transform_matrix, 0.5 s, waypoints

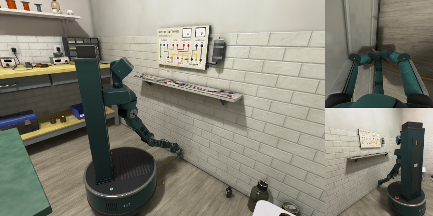R 580 204 68, 51 -1 -86, -86 2 -51, 4, tips 0 -6 148, 11 6 150, -11 6 150. Base. Camera -29 -1054 1133, 30 88 -37, 95 -32 1
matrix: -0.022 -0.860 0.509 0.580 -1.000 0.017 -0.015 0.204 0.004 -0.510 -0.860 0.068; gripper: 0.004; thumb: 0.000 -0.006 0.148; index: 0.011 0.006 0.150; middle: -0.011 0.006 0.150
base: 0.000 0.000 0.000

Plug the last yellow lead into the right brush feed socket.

matrix: -0.022 -0.859 0.511 0.580 -1.000 0.017 -0.015 0.204 0.004 -0.511 -0.860 0.187; gripper: 0.000; thumb: 0.000 -0.007 0.147; index: 0.002 0.002 0.145; middle: -0.002 0.001 0.145
